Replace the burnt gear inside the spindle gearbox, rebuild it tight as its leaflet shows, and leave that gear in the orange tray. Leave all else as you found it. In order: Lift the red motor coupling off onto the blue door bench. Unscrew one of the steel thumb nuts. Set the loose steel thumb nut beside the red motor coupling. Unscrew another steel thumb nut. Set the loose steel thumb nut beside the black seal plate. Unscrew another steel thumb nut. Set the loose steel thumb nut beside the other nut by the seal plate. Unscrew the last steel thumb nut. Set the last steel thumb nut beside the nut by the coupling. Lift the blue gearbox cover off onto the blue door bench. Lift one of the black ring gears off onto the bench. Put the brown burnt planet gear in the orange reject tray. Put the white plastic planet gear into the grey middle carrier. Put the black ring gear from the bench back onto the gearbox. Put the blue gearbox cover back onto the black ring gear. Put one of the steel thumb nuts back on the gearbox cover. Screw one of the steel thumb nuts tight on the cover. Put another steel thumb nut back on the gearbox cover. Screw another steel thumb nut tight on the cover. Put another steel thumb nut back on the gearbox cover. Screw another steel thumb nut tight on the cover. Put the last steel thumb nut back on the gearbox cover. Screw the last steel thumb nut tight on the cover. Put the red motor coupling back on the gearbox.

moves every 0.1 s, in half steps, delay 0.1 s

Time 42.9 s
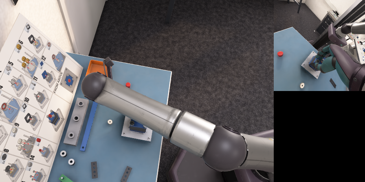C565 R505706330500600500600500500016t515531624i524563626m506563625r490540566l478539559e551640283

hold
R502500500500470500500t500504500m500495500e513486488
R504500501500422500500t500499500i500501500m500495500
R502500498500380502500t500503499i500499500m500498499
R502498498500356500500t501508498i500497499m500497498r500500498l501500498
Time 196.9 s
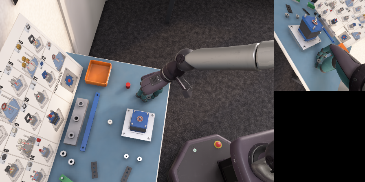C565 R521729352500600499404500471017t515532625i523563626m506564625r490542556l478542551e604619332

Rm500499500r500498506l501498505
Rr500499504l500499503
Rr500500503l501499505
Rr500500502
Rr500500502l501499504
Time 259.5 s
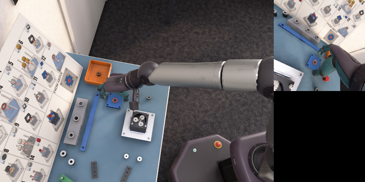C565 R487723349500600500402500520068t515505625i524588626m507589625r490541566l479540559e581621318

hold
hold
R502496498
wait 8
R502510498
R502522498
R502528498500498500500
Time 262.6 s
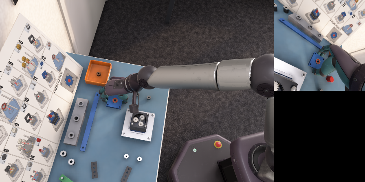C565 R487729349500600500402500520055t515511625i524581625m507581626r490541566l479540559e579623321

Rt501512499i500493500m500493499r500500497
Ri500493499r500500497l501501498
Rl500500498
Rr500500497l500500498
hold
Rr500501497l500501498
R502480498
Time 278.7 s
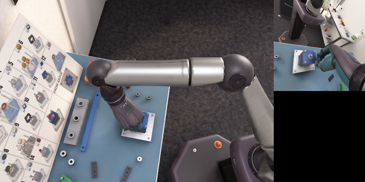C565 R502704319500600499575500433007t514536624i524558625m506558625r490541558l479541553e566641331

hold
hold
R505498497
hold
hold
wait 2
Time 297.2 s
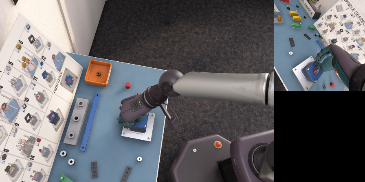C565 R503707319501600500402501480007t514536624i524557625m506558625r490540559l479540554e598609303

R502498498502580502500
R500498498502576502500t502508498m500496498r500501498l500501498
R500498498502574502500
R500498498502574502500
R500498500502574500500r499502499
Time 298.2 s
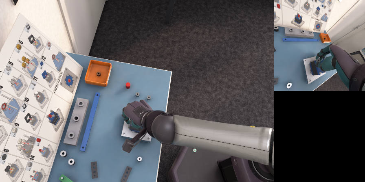C565 R503707318500600499448501585007t514536624i524558625m506559625r490543556l478542551e594611272

R500496500502650500500
R502496500502654500500
R502498500500656500500
R502498500498656498500
R500500500498656498500
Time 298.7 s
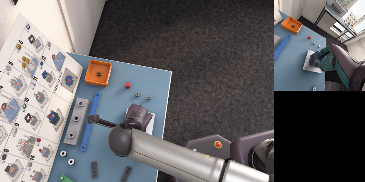C565 R503706318499600501550500587007t515536625i524558625m506558625r490543556l478542551e571628255

R502500502498648498500
R502498502498608498500
R502498502496562499500t501506498i499496499m500497499
R504496501496528499500t500502500i500499500m500499500
R504494501t500499500i500501500m500501500
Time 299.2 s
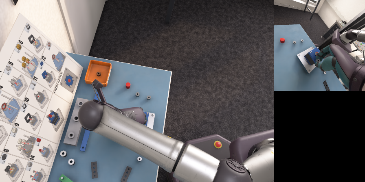C565 R502707318500600501597500525008t514536625i524558625m506558625r490543556l478542551e553643265

R502482500498506500500t500497500i500504500m500504500
R502474500500494500500t500497500i500504500m500504500
R502476500500452502500i500503500
R502484500500404502500t501497500i500501500r500499502l500499501
R502492500500366500500t501499499r500498506l501498505
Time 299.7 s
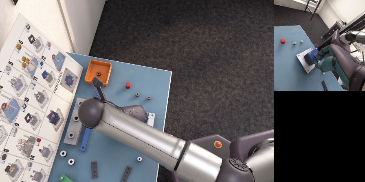C565 R502703319500600500594500534015t514532625i524562625m506562625r490543556l478542551e553642265

R502496500500348498500r500499504l500499504
R502498500502342498500r500497504l500499503
R502500498502342498500r500498504l500500502
R502500498502342500500
R502500498502342500500l501500502
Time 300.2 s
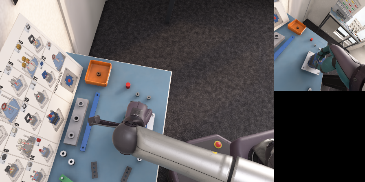C565 R503702319500600499517501598016t515531624i524562625m506562625r490539563l478540556e575625257

R502502498502350500500r500500502
R503502496502360500500l500500502
R500500498500376502500r500501501l500500502
R500498498500394502500r500501501
R502496502501410504500
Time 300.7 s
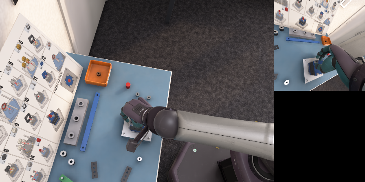C565 R503703318502600499427502568016t515531624i524562625m506562625r490540565l478540559e596610274

R502494502501420504500
R502494502501422504500l501499501
R502494502500422502500
R502496502500422502500
R500496502500422502500
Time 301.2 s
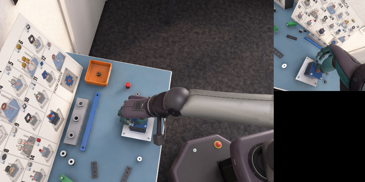C565 R503703318501600501402501517016t515531624i524562625m506562625r490540566l479539560e602607289

R500496500497412504500
R500498500498392502500
R500496502498372502500
R500498502498358502500
R500498502496350501500
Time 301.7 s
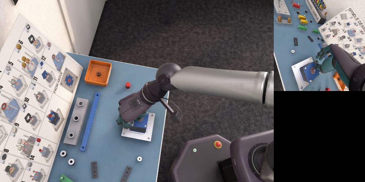C565 R503703318501600502415502448016t515531624i524562625m506562625r490540566l479539560e597609302

R502498502496344499500
R504500503496342499500
R504500503498342498500
R504500503498344498500
R504500503500344498500
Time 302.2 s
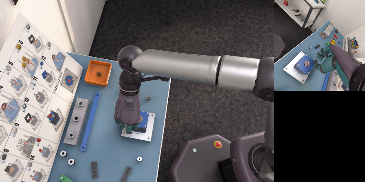C565 R502703318499600501508501400016t515531624i524562625m506562625r490540566l479539560e578622318

R504504503500358498500
R502514500501402496500
R502522498
R502520498
hold
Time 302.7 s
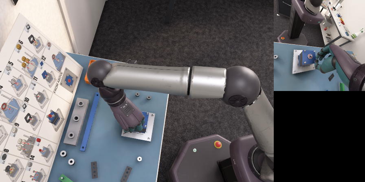C565 R502705319500600500574500433016t515531624i524562625m506562625r490540566l479539560e564634319

hold
hold
R502500500500500500500
Rt500502500i500498500m500498500
Rt500504500i500495500m500496500
R502498500500502500500
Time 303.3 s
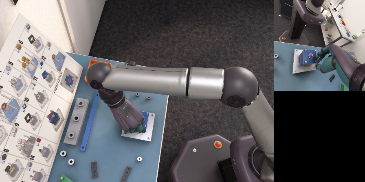C565 R502706319500600500575500433015t515532624i524561625m506561625r490540566l479539560e563635318

R502500498500534500500t500504500i500495500m500496500
R504500501500582500500t500499500i500500499m500496500
R504500501500624502500t500501500i499498499m501500500e564446507
R504498501500646502500t501506498i499496499m500499499r500500499l500500499
R504498501500654502500t501510497i499495499m500498498r500500497l500500497
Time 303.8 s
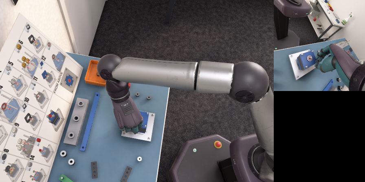C565 R503707319500600501538501408010t515533624i524558625m506558625r490540566l479539560e568631320

R504498501498658502500t501508498m499496498l501500497
R504498501498658502500t502508498i499495499r500500497
R502496498500658502500m500497499r500500497l501501497
R504498499500656500500
R504498499500652502500i499496498r500500497
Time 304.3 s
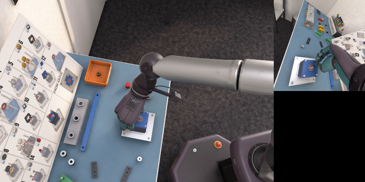C565 R503707319501600500435501424007t514534624i524557626m506557624r490540562l479539556e587615312

R504498501500636502500r500500497l500500498
R504498499502614502500
R504498499502594502500r500501497l500500498
R502498498502584502500
R502498498502578502500
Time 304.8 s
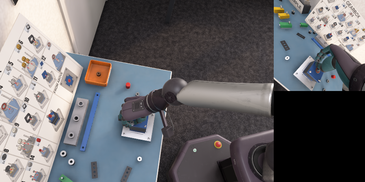C565 R503707319501600499400501501007t514535624i524557625m506558625r490540558l479540553e599608296

R500498498502576500500i499494498r500501499l500501499
R500498498502574500500
R500498498502574500500
R500498498502582500500r499501499l500501499
R500498500502596500500e453534377
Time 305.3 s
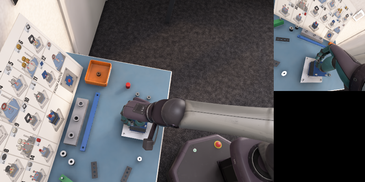C565 R503707318500600499415501552007t514535624i524557625m506558625r490541557l478541552e599608282

R500496500504612501500
R500496500504630499500
R500496500504642499500
R500496500504652499500
R500496500502654498500
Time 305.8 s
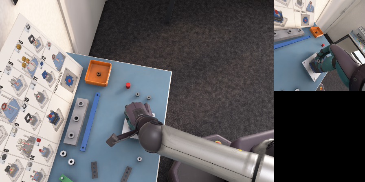C565 R503707318500600499483501599007t514535624i524557625m506557625r490542556l478542551e585618257

R500496500502656498500
R500498500500656498500
R500498500500656498500
R500498500498650498500
R502498500498614498500
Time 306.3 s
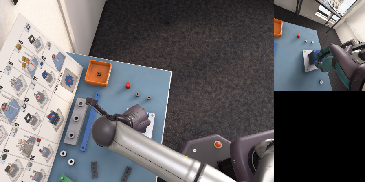C565 R502707318499600501580501559007t514535624i524557625m506558625r490542556l478542551e560640253

R502498500498568498500t502506498i499496498m500498499r500501500
R502496498498530498500t501502500i499498500m500499500
R502494498498514500500t500499500i500501500m500501500r500499500
R502484500t500497500i500503500m500503500r500499500
R502474500498498500500t500497500i500503500m500504500
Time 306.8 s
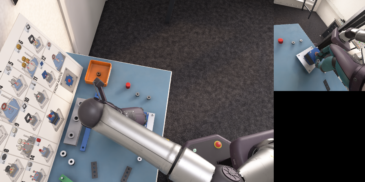C565 R502706318500600500598500522010t514534624i524558626m506559625r490542556l478542551e550647262

R502474500500456500500i500502500m500503500
R502484500500408500500i500502500r500500501l500499501
R504492499500368500500i500502500r500498503
R504494499500350500500t501500500r500499506l500499504
R504496501502344498500i499501500l501498505
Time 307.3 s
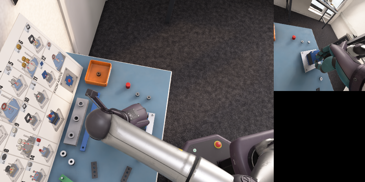C565 R502703318499600499576501565016t514531624i524562625m506562625r490540558l478541552e558641256

R502498500502342498500r500500503l501499506
R502500500502340500500r500500502l501500503
R502502498502342500500r500500502l500500503
R502502498502348502500m500501500r500500502
R501504496502356502500r500500502
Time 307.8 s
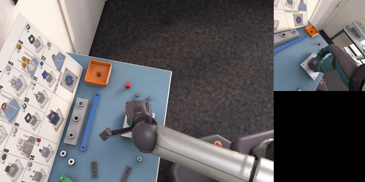C565 R503703319501600499476502597016t515531624i523562625m506562625r490540563l478539558e583620255

R500500498502372502500r500500502l501500501
R502498500502390502500
R502494500501406504500
R502494500501416504500
R502494502501420504500
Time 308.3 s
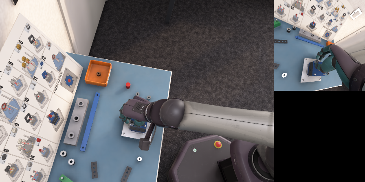C565 R503704318502600499412502548016t515531624i523562625m506563625r490540566l479539560e599608279

R502496502502420502500
R502496502500420502500
R500496500499418504500
R500496500497406504500
R500496500498388502500
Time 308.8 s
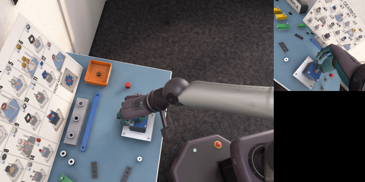C565 R503703318501600501400501493016t515531624i523562625m506563625r490540566l479539560e600607293

R500496502498368502500
R500498502498354502500
R500498502496346501500
R502500502496344501500
R504500503496344499500
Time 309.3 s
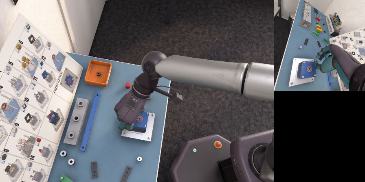C565 R502703318500600501448501414016t515531624i523562625m506563625r490540566l479539560e588614307

R504500503498344500500e395582544
R504500503498342498500
R504500501500342498500
R504506501501366496500
R502518500501412496500
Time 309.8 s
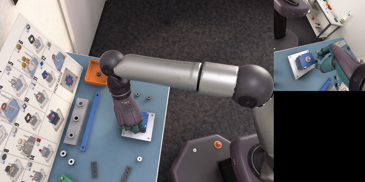C565 R502703319498600500553501415016t515531624i523562625m506563625r490540566l479539560e568629316

R502524500
R502518500500484498500
hold
hold
hold
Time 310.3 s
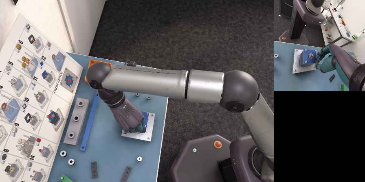C565 R502706319500600500575500434016t515531624i523562625m506563625r490540566l479539560e562634315

Rt500505500i500495500m500496500
Rm500495500
Rt500505500i500495500
Rt500499500i500499500m500495500
Rt500503499i500498499m500499500
Rt501508498i499496499m500498499r500500499l500500499
R502500500500506500500t501512497i499495498m500497498r500500497l500500497
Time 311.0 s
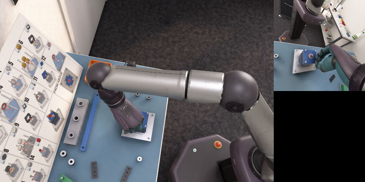C565 R502706319500600500575500434010t515533625i524559626m506558626r490540566l479539560e562634315

R504500501500544500500t501511497
R504502499500592500500i499494498m500496498r500500497
R504500499500630502500r500500497l501501498
R504500499500648502500i499495499l501501498e583430494
R504500499498656502500t502510497r500500497l501501498
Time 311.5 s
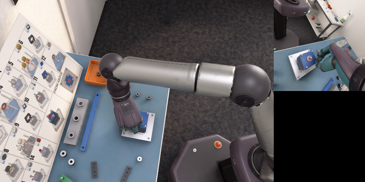C565 R503707319500600501534501406008t514535625i524558625m507558625r490540561l479540556e568630317

R504500499498658500500r500501497l500500498
R504500499498658500500
R504500499500658502500r500501497l500500498
R504500499500658502500
R504500499502654502500
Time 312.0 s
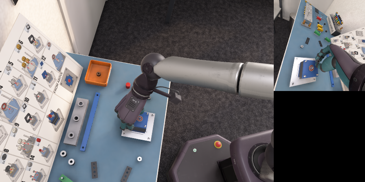C565 R503707319501600500431501427008t514534625i524557626m507558625r490541557l479540553e586615309

R504500499500636502500t504511497r500501499l500501499
R504500499502612502500
R504500499502594502500
R502500498502584502500m499494498r499501499l500501499
R502500498502578502500
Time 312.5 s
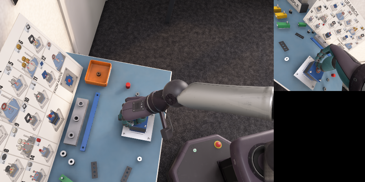C565 R503707318501600500400501505007t515536624i524558626m507559625r490542556l478541552e599608294

R500500498500576502500
R500500498500574500500
R500500500502576500500e472518396
R500500500502588498500t502508498i499495498
R500498500502604498500
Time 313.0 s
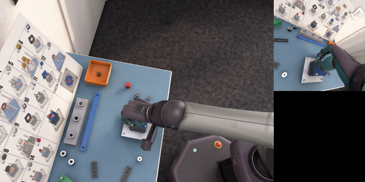C565 R503707318500600498417501556007t515536624i524558626m506558625r490543556l478542551e598608279

R500498500504620499500
R500496500504634501500
R500496500504646501500
R502498500504654501500
R502498500502656498500
